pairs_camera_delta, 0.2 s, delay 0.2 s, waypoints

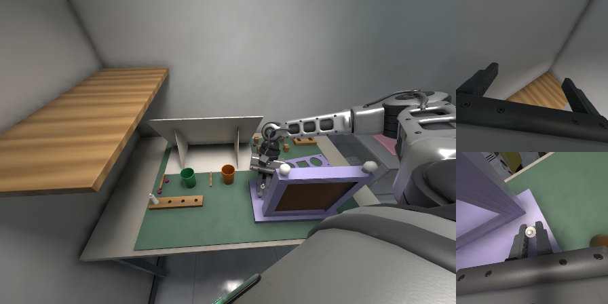R 122 133 546, -11 95 28, -97 -16 16, 14. L -364 -363 34, -64 -13 76, 70 -51 50, 110. Base. Head -29 46. Camera 576, 0 -70 -72

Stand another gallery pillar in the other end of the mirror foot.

R: position x=+1 y=+2 z=+3 rotation rx=+0.0 ry=+0.0 rz=-0.2 grip=-14 | L: position x=+0 y=+0 z=+0 rotation rx=+0.0 ry=-0.1 rz=-0.2 | base forward=+0 left=+0 turn_left=+0.0 | head pan=+0.4 tilt=+0.0
